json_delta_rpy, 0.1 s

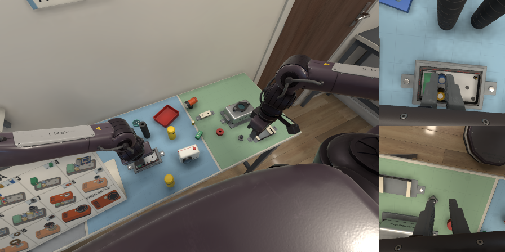R 304 -403 151, -1 0 -100, -26 97 0, 22. L 460 34 39, 29 0 -96, 0 -100 0, 10. Base. Camera 118 -33 716, 49 -23 -84, -43 -90 0

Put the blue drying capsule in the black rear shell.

{"left": {"position": {"x": 0.1, "y": 0.1, "z": -1.1}, "grip": 0.05}}
